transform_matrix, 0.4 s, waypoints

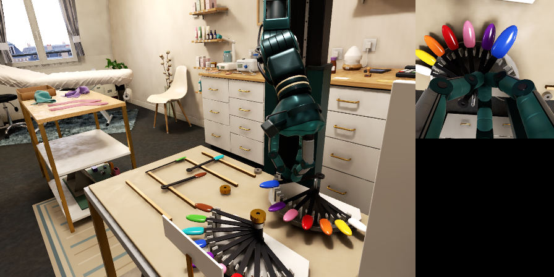R 472 239 110, 0 0 -100, -58 -81 0, 0, tips 0 -9 152, 6 3 153, -7 4 152. Base. Camera 942 424 377, -71 -61 -35, -63 77 -6
matrix: 0.812 -0.584 -0.003 0.472 -0.584 -0.812 -0.003 0.239 0.000 0.004 -1.000 0.110; gripper: 0.000; thumb: 0.000 -0.009 0.152; index: 0.006 0.003 0.153; middle: -0.007 0.004 0.152
base: 0.000 0.000 0.000

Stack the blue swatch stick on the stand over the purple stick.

matrix: 0.818 -0.575 0.029 0.462 -0.575 -0.815 0.072 0.230 -0.018 -0.075 -0.997 0.109; thumb: 0.000 0.000 0.147; index: -0.006 -0.003 0.145; middle: 0.004 -0.002 0.145
